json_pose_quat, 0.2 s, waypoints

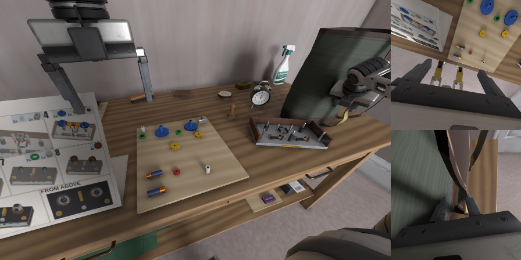R 329 -778 910, 16 -65 -74, -97 -23 0, 40. L 403 5 1057, 0 0 -100, 0 -100 0, 110. Base. Head -24 38. Camera 119 -35 1176, 72 -32 -62, -41 -91 0
{"right": {"position": [0.329, -0.778, 0.910], "rotation": [0.222, 0.732, -0.578, 0.283], "gripper": 0.040}, "left": {"position": [0.403, 0.005, 1.057], "rotation": [0.000, 1.000, 0.000, 0.000], "gripper": 0.110}, "base": [0.000, 0.000, 0.000], "head": [-0.417, 0.664]}

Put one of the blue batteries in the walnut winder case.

{"right": {"position": [0.321, -0.748, 0.910], "rotation": [0.220, 0.740, -0.572, 0.278], "gripper": 0.037}, "left": {"position": [0.403, 0.005, 1.058]}}
